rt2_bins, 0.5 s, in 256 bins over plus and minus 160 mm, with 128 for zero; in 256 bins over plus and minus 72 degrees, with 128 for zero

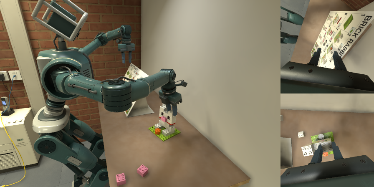R 530 -303 896, 25 7 -96, 29 -96 0, 30. L 405 163 1077, 0 0 -100, 96 28 0, 40. Base. Camera 163 -903 1287, 28 88 -39, 95 -31 0

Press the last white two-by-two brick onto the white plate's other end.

0 128 128 134 128 128 128 208 128 128 128 128 128 128 161 128 128 128
